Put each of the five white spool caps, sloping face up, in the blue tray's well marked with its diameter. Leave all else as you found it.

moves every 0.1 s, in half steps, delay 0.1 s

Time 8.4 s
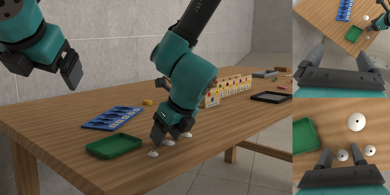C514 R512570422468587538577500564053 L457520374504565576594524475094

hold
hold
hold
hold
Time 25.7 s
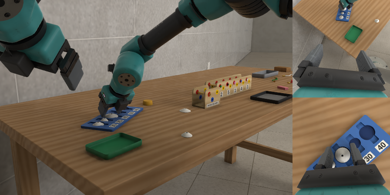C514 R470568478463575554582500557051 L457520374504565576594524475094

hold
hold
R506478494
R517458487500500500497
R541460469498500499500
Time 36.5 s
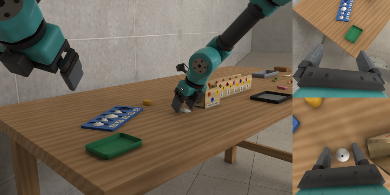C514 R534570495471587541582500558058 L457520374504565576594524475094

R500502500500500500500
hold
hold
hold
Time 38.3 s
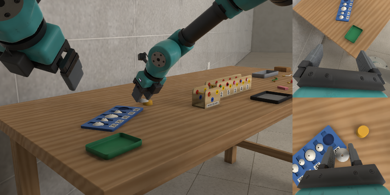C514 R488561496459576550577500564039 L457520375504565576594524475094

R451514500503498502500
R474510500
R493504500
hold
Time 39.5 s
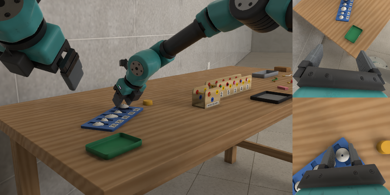C514 R478567499458575550577500564039 L457520375504565576594524475094

hold
R500500500
hold
R500500500500500500507
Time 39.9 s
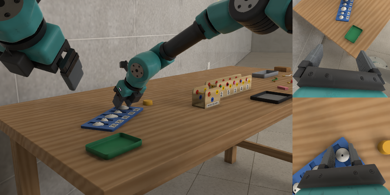C514 R478568499458575550577500564039 L457520375504565576594524475094

hold
hold
hold
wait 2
R502474497
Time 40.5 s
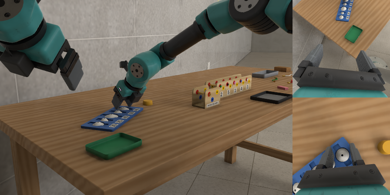C514 R478567499458575550577500564046 L457520375504565576594524475094

R506446490500500500540
R524432470500500500540
R544436450498500499540
R553444439500500500534
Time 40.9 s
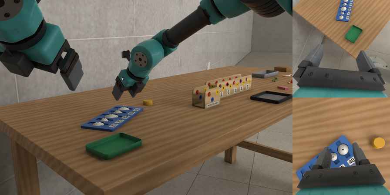C514 R483554493458575550577500564069 L457520375504565576594524475094

R555456435
R547468444498500499500
R536478459
R519490477
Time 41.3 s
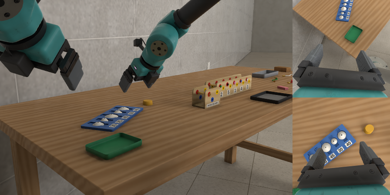C514 R494546480458575550577500564094 L457520374504565576594524475094

hold
hold
R500500500
R500500500
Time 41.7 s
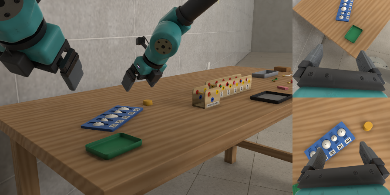C514 R494546480458576550577500564094 L457520374504565576594524475094

hold
hold
hold
hold
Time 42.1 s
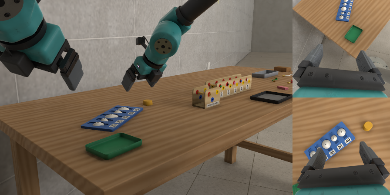C514 R494546480458576550577500564094 L457520375504565576594524475094

hold
hold
hold
hold
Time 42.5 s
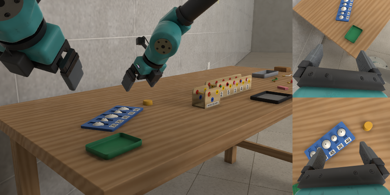C514 R494546480458576550577500564094 L457520375504565576594524475094

done
